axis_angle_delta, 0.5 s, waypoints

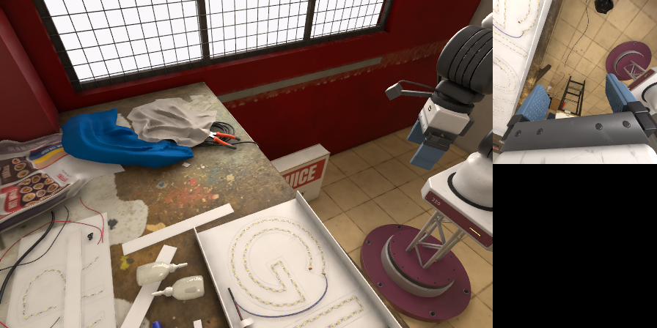R 647 3 248, 17 0 -98, -75 -64 -13, 94. Camera 1179 237 622, -33 -65 -68, -89 45 0

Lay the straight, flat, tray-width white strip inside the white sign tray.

position: 5.9 -1.1 -0.1; rotation: 0.21 -0.05 -0.98 31.5
